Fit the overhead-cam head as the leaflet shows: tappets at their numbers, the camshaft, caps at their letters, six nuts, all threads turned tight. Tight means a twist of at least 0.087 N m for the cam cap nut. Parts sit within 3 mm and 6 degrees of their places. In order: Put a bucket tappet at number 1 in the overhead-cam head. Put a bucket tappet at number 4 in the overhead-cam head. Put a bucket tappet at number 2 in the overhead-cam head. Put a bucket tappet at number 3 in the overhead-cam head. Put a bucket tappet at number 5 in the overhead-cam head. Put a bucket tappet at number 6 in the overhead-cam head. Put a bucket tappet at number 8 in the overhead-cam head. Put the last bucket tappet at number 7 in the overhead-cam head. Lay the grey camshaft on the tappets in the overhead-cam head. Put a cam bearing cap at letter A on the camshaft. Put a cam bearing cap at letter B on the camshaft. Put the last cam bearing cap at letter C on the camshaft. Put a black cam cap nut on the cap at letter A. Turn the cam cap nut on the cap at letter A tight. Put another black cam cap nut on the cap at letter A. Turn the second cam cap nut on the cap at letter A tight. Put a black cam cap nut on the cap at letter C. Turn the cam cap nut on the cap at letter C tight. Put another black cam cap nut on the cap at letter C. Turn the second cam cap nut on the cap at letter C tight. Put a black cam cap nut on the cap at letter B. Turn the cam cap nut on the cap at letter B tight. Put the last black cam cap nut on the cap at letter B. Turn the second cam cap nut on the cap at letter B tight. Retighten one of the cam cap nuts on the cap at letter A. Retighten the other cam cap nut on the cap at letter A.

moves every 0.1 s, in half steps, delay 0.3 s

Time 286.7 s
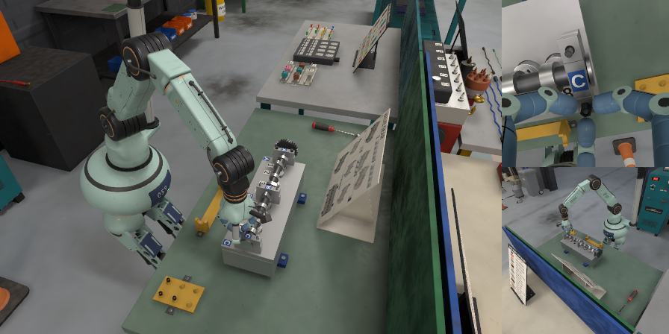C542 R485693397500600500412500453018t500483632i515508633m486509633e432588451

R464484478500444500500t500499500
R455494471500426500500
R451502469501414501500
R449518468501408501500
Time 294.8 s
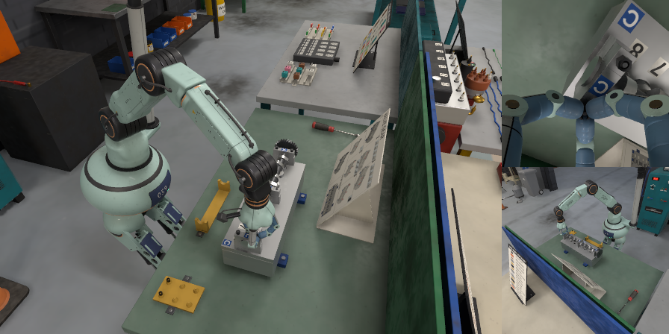C542 R499693393501600500547499588005t500489632i509505632m491505632e440597447

R500500500500616500500
R500500500500616500500
R500500500501616499500
R500500500501616499500
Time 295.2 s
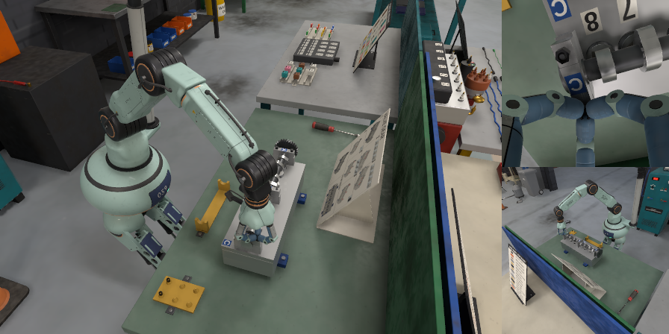C542 R499693393501600500598499521005t500489632i509505632m491505632e440597447

R500500500500618500500
R500500500500618500500
R500500500500616500500
R500500500500618500500
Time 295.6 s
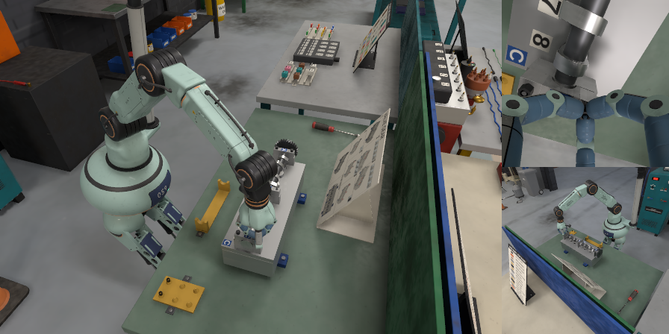C542 R499693393501600500578499438005t500489632i509505632m491505632e440597447

R500500500500616500500
R500498500500618500500
R500498500500618500500
R500500500499616499500
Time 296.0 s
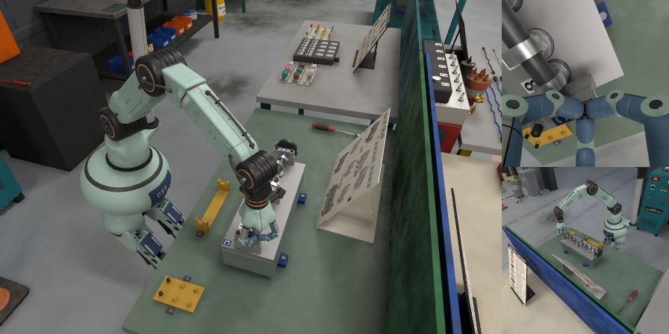C542 R499693393500600500514500401005t500489632i509505632m491505632e440597447

R500500500499616499500
R500498500500616500500
R500498500500616500500
R500500500500616500500
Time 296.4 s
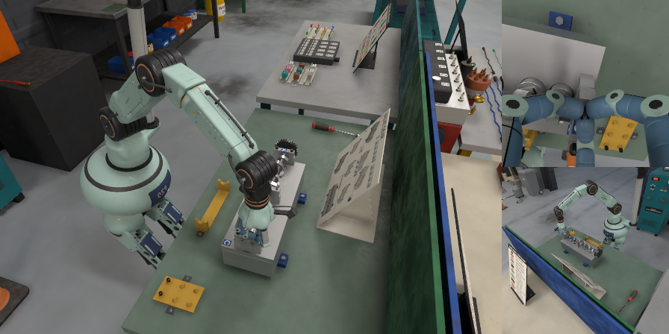C542 R499693393501600500425501434005t500489632i509505632m491505632e440597447

R500500500500616500500t500507495m509493492
R500498500500608500500
R500498500500568500500
R500498500500526500500
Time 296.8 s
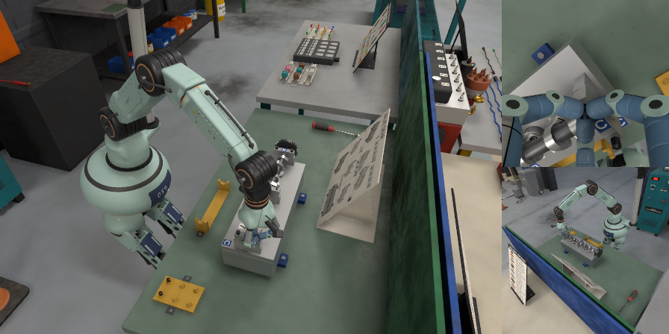C542 R499693393501600500400501504005t500489632i509505632m491505632e440597447

hold
hold
Rt500505496i493496495m507495494
Rt500502499i498499499m503498499
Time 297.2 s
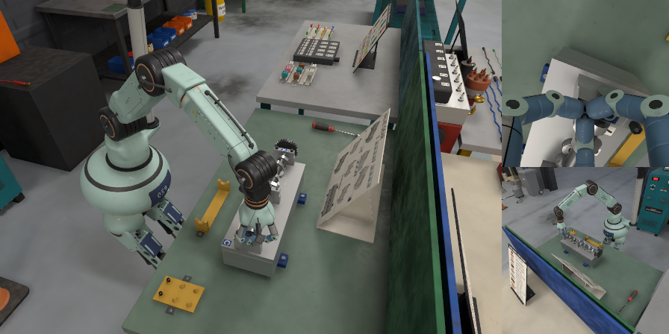C542 R499693393501600500410501544005t500489632i509505632m491505632e440597447

Rt500499500i501500500m499500500
R500498500500492500500t500497500i503502500m497501500
R500500500500452500500t500496499i503502499m497502499
R500500500500408500500
R500500500500386500500t500499500i502501500m498501500
R500500500500380500500t500499501
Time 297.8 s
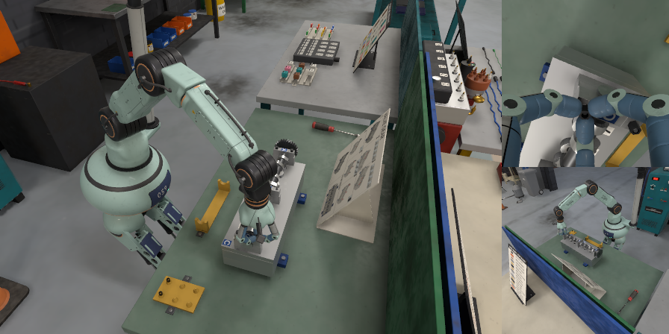C542 R499693393501600500405501530011t500486632i511506632m488506632e440597447

R500502500500380500500i501501501m499501501
R500502500500382500500
R500500500500382500500
R500500500500382500500
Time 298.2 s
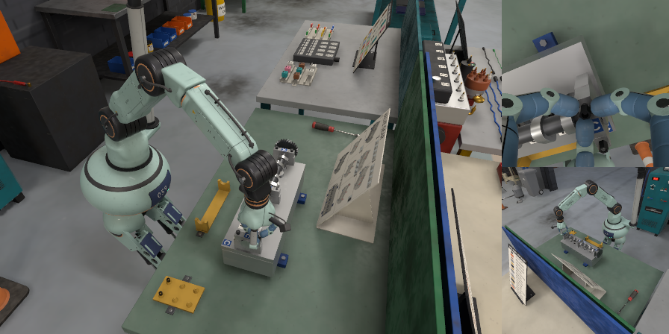C542 R499693393501600500416501446014t500484632i513507632m487507632e440597447

R500500500500382500500
R500500500500382500500
R500500500500380500500
R500500500500382500500
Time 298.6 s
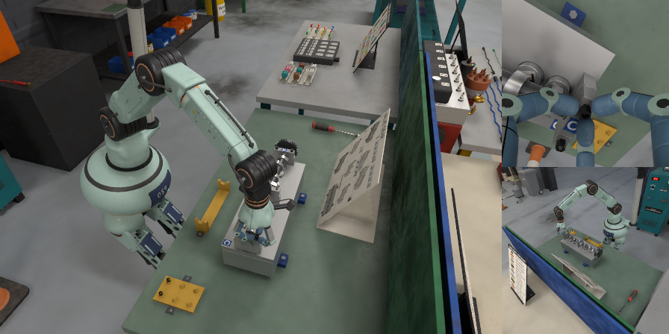C542 R499693393501600500488500401015t500484633i513508633m487508633e440597447

R500500500500380500500
R500500500500380500500
R500500500500382500500
R500500500499380501500
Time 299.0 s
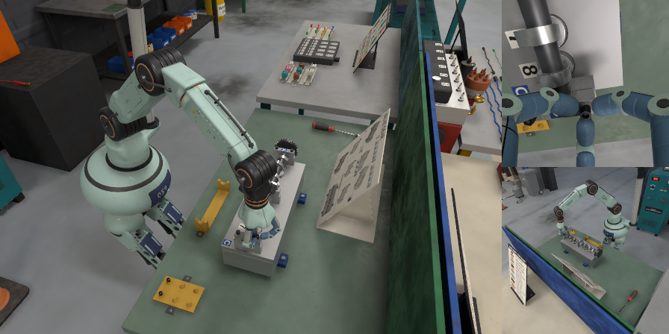C542 R499693393501600500570499429015t500484633i513508633m487508633e440597447

R500500500499380501500
R500500500501382501500
R500500500501382501500
R500500500500380500500
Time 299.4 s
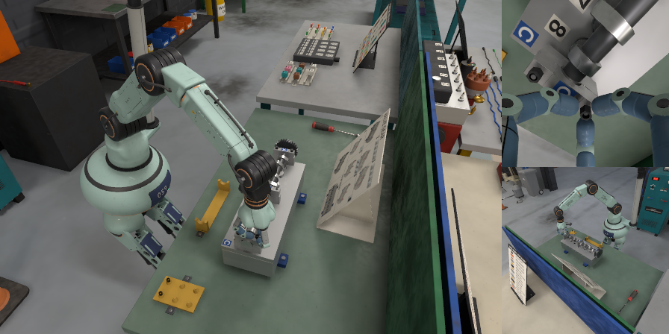C542 R499693393501600500600499510015t500484633i513508633m487508633e440597447

R500500500500382500500
R500500500500382500500t500505500i496497500m505497500
R500500500500382500500
R500500500500388500500t500505500i495497500
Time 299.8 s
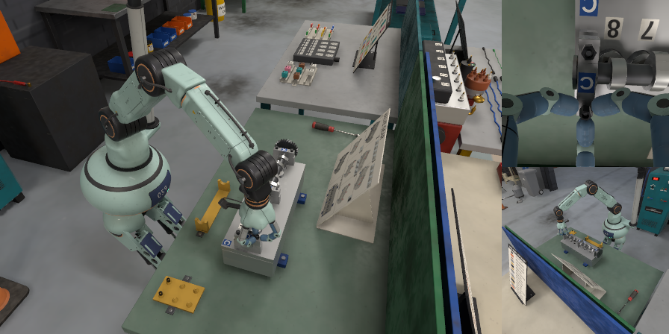C542 R499693393501600500555500584015t500484633i513508633m487508633e440597447

R500500500500432500500i495498500m501500499
R500500500500482500500t500501498i497498497m504498497
R500500500500544500500t500504496i494496494m508496494
R500500500500594500500t500505496i493495493m509495493
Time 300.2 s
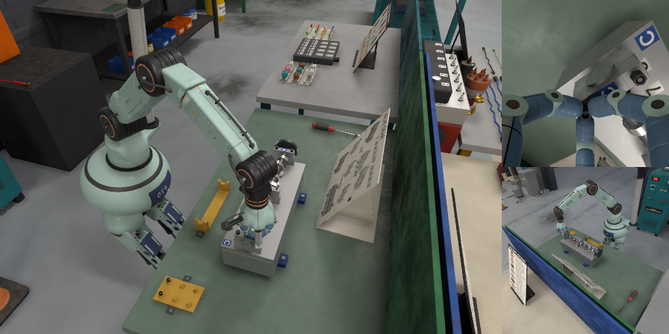C542 R499693393500600500484500599007t500489633i510506634m489506634e440597447

R500500500500614500500
R500498500500620500500t500506497i492496494m509495494
R500498500500620500500t500506496i491495493m510495493
R500498500500618500500t500507496i490495493m510494493
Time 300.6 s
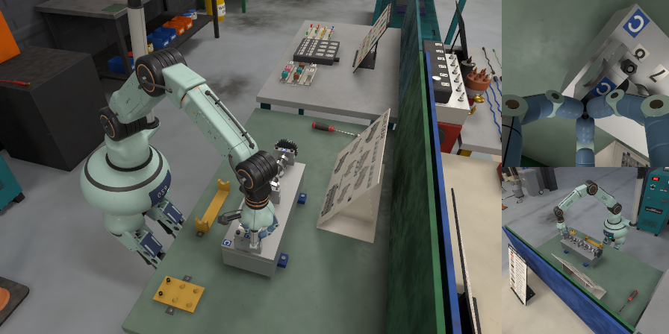C542 R499693393501600500529500596005t500489632i509505632m491505632e440597447

R500498500500618500500
R500498500500620500500
R500498500500618500500
R500498500500620500500
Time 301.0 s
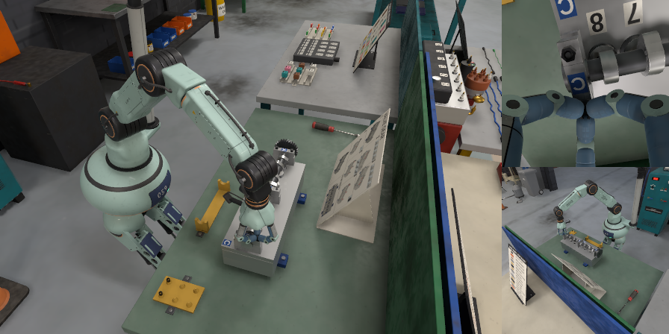C542 R499693393501600500596499527005t500490632i509505632m491505632e440597447

R500498500500620500500
R500498500500618500500
R500498500500618500500
R500498500500620500500
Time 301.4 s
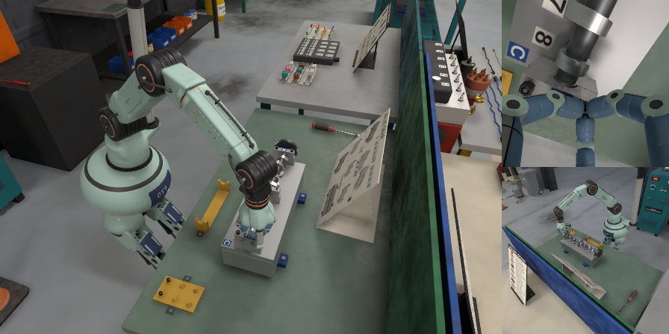C542 R499693393501600500581500442005t500489632i509505632m491505632e440597447

R500498500500620500500
R500498500500620500500
R500498500500618500500
R500498500500620500500
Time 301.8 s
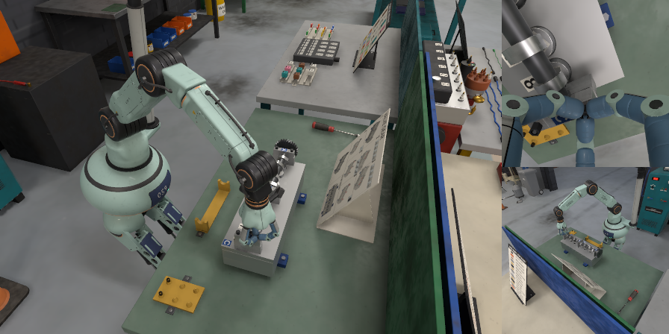C542 R499693393500600500507500400005t500489632i509505632m491505632e440597447

R500498500500618500500
R500498500499620501500
R500498500499618501500
R500498500499618499500t500505496i493496494m508496494
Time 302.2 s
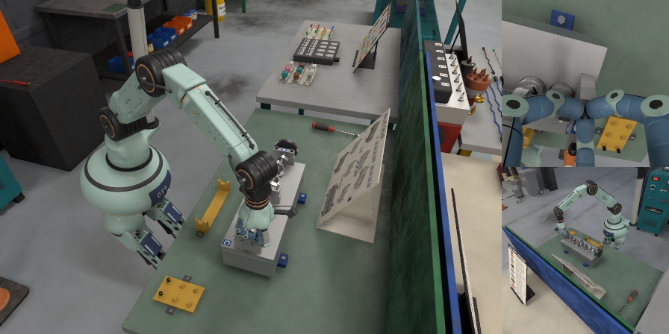C542 R499693393501600501434501425005t500489632i509505632m491505632e440597447

R500498500499618499500t500502499i497499498m503498498
R500498500500610500500t500499500i501500500m499500500
R500498500500570500500t500497500i502502500m497501500
R500498500500518500500t500496500i503502500m497502500
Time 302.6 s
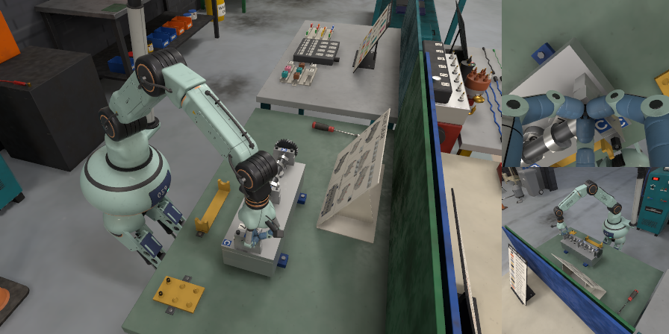C542 R499693393501600500401501514005t500489632i509505632m491505633e440597447

R500500500500456500500
R500500500500406500500m498501500
R500500500500384500500t500499500i501501500
R499500501500380500500
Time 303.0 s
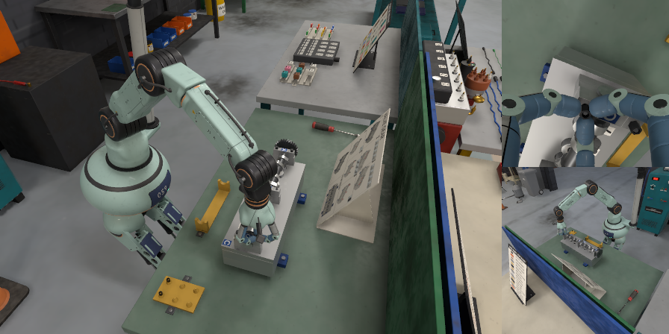C542 R499693393501600500408501539012t500486632i512507632m488507633e440597447

R499500501500382500500
R500500500500382500500i501500500
R501500499500380500500
R500500500500380500500
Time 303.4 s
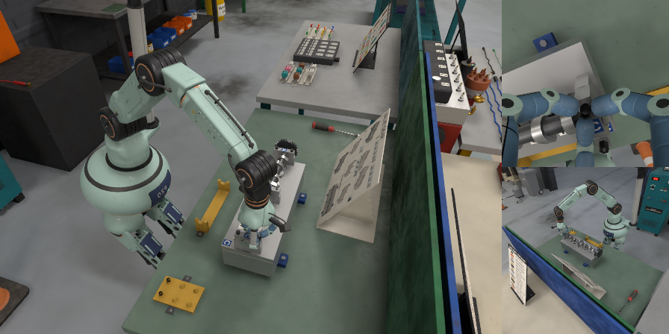C542 R499693393501600500410501457015t500485632i513508633m487508633e440597447

R500500500500380500500
R500500500500382500500
R500500500500380500500
R500500500500380500500
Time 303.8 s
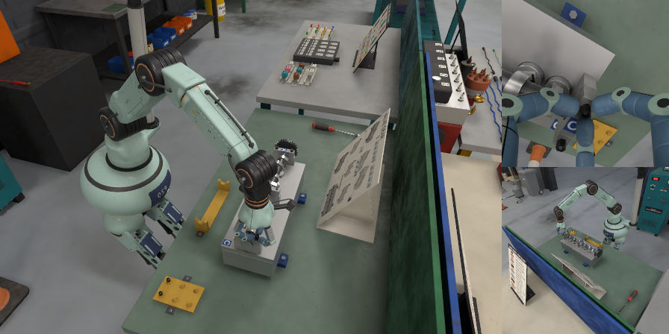C542 R499693393501600500488500401015t500484632i514508633m486508633e440597447

R500500500500382500500
R500500500500380500500
R500500500500380500500
R500500500499382501500
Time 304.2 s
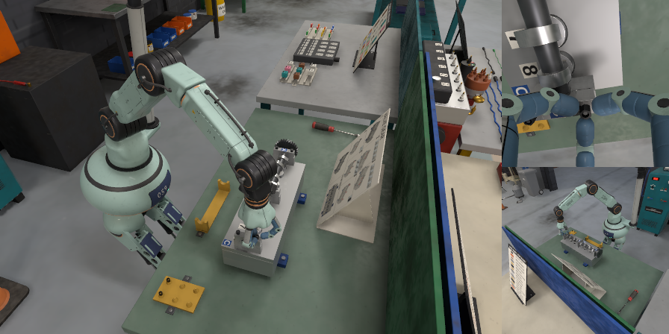C542 R499693393501600500562499421015t500484632i514508633m486508633e440597447

R500500500499382501500
R500500500500382500500
R500500500501380501500
R500500500500382500500
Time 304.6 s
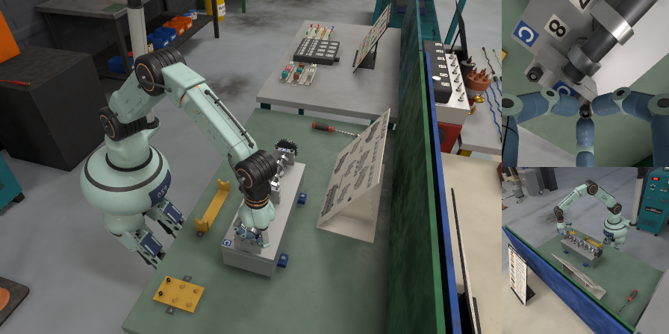C542 R499693393501600500600499498015t500484632i514508633m486508633e440597447

R500500500500382500500
R500500500500380500500t500505500i495498500m505497499
R500500500500382500500
R500500500500390500500
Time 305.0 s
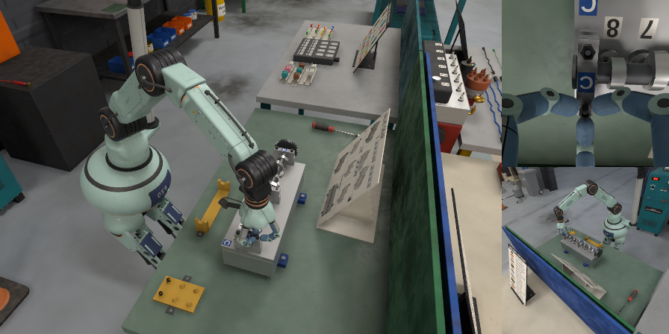C542 R499693393501600500555499583015t500484632i514508633m486508633e440597447

R500500500500432500500t500500499i499499500m501500500
R500500500500476500500t500502498i496497497m505498497
Rt500505496i492495493m509496493
Ri493495494m508496494
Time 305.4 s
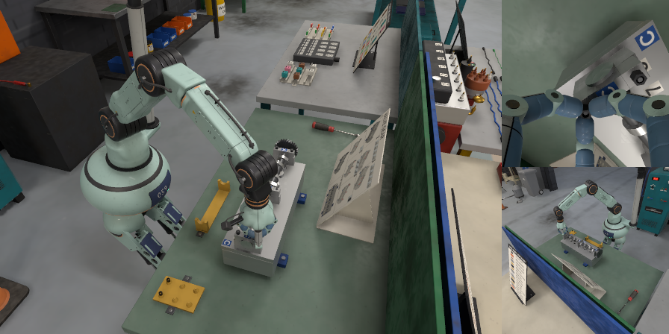C542 R499693393501600500485500599008t500488633i510507633m489505633e440597447

R500500500500508500500
R500498500500550500500t500504498m506497496
R500498500500594500500
R500498500500616500500m507496495
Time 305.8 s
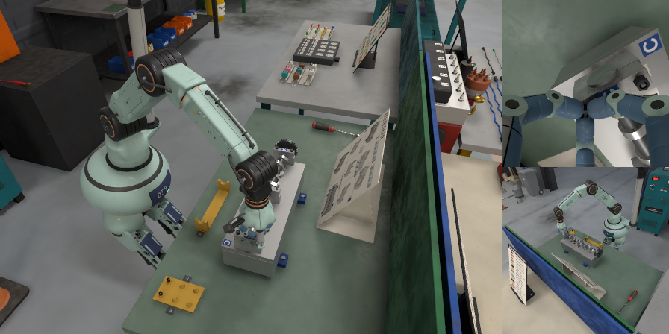C542 R499693393501600500485500599006t500489631i509505632m491505632e440597447

R500500500500618500500t500505496i492496494m508496494
R500500500500620500500t500506496i491495493m509495493
R500498500500620500500
R500498500500620500500
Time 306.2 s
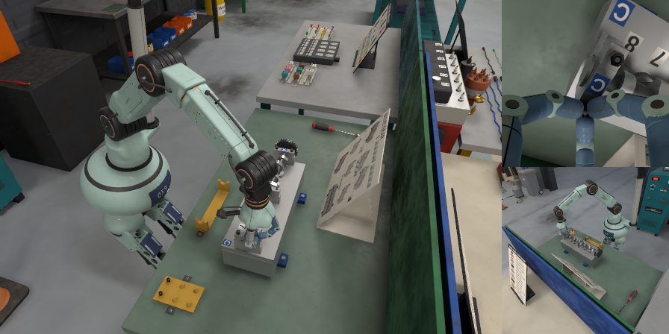C542 R499693393501600500559499581005t500489632i510505632m491505632e440597447

R500498500500618500500
R500498500500618500500
R500498500500618500500
R500498500500618500500
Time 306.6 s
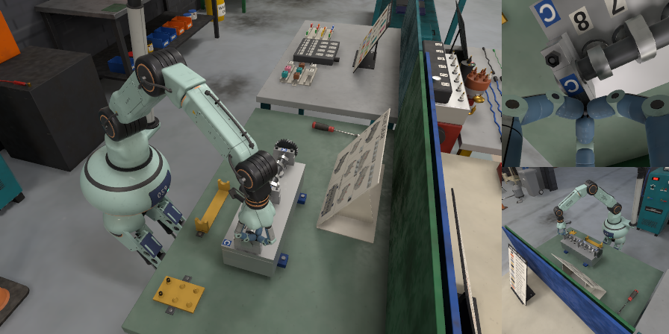C542 R499693393501600500600499504005t500489631i509505632m491505632e440597447

R500498500500618500500
R500498500500620500500
R500498500500618500500
R500498500500620500500
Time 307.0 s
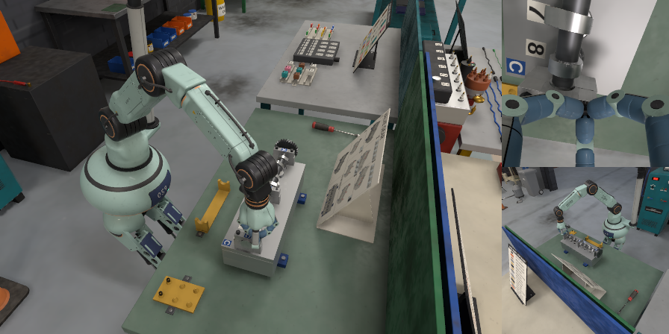C542 R499693393501600500566500425005t500489631i509505632m491505632e440597447

R500498500500618500500
R500498500500618500500
R500498500500618500500
R500498500499618499500
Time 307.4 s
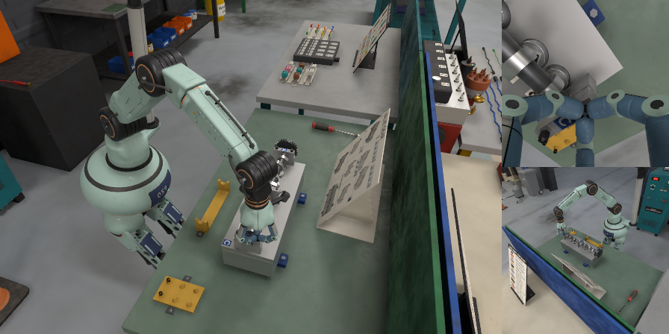C542 R499693393500600500484500401005t500489631i509505632m491505632e440597447

R500498500499620499500
R500498500500620500500
R500498500500618500500t500505497i494496495m507496495
R500498500500618500500t500502499i498498498m503499498
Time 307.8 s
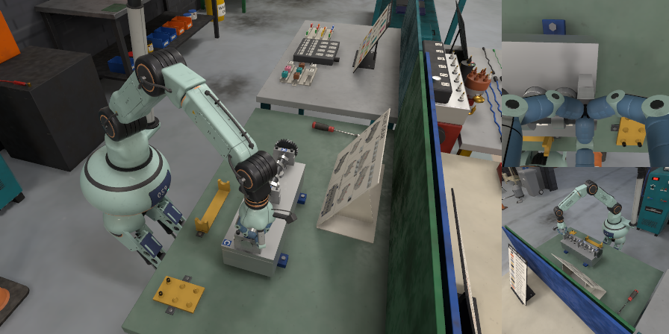C542 R499693393501600500413501451005t500489631i509505632m491505632e440597447

R500498500500608500500t500499500i501500500m499500500
R500498500500570500500t500497500i503502500m497502500
R500498500500518500500t500496500
R500500500500454500500
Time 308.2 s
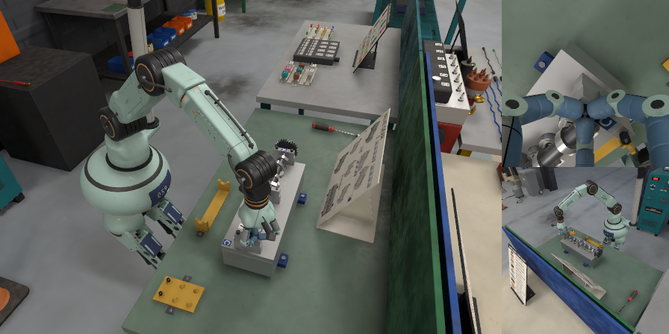C542 R499693393501600500406501533007t500489632i510506632m490505632e440597447

R500500500501406501500t500499500i501501500m498501500
R500500500501386501500t500499500i501501500
R500500500500382500500
R500500500500380500500t500499501i501500501
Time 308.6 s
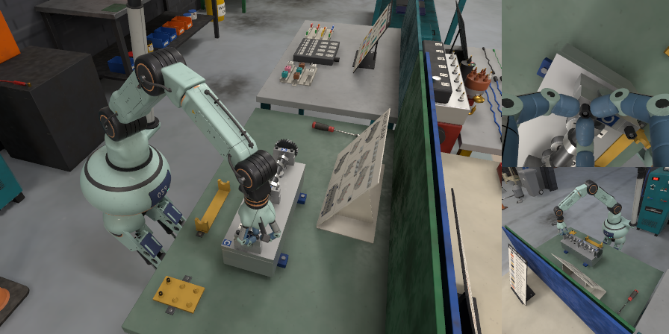C542 R499693393501600500400501509013t500485632i512507632m488507632e440597447

R500500500500380500500
R500502500500380500500m500501501
R500500500500380500500
R500500500500384500500
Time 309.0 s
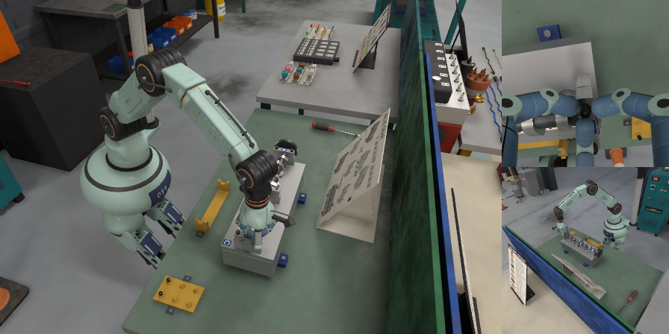C542 R499693393500600500430500429015t500484633i513508633m487507632e440597447

R500500500500382500500
R500500500500380500500
R500500500500382500500
R500500500501382501500
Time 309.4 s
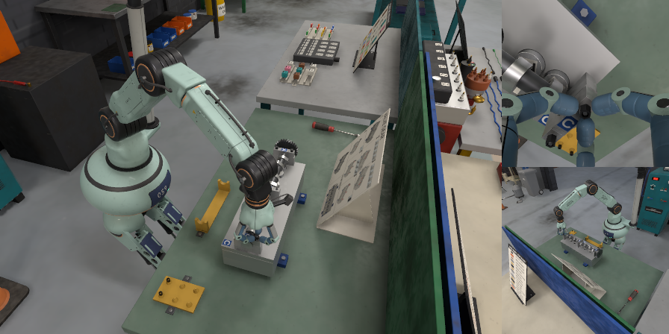C542 R499693393501600500511500401016t500484633i514508633m486508633e440597447

R500500500501382501500
R500500500500382500500
R500500500500380500500
R500500500500382500500
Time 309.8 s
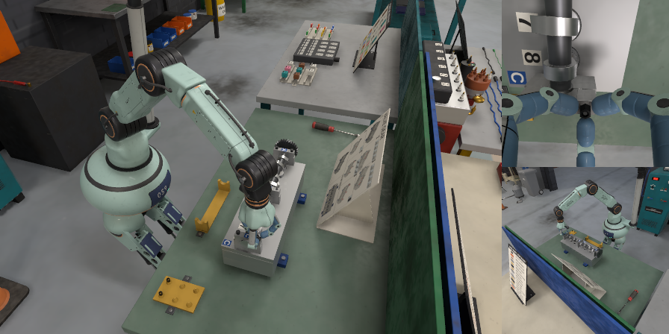C542 R499693393500600500578500437016t500484633i514508633m486508633e440597447

R500500500500382500500
R500500500500380500500
R500500500500382500500
R500500500500382500500
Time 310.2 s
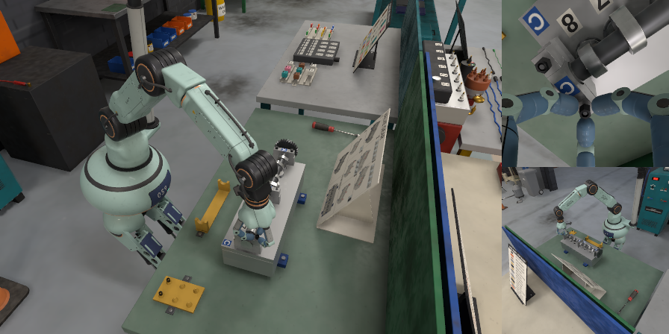C542 R499693393501600500595499531016t500484633i514508633m486508633e440597447

R500500500500380500500t500505500i495498500m505497500
R500500500500382500500
R500500500499390501500t500505500i495497500
R500500500499432501500t500500499i499499499m501499499
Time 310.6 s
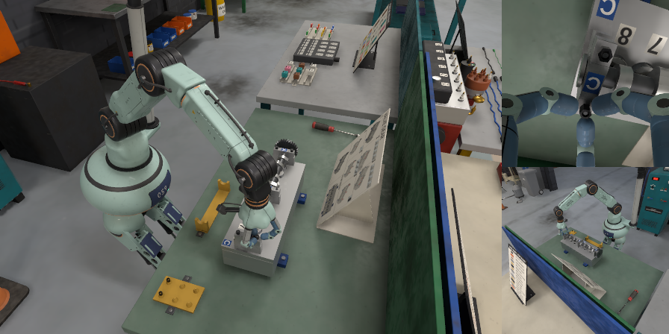C542 R499693393501600500535499594014t500485633i513507633m487508633e440597447

R500500500500484500500t500502498i496497496m505497496
R500500500500546500500t500505496i492495493m509495493
R500500500500594500500t500508494i489493491m511494491
R500498500500614500500t500507495i490494492m510494492
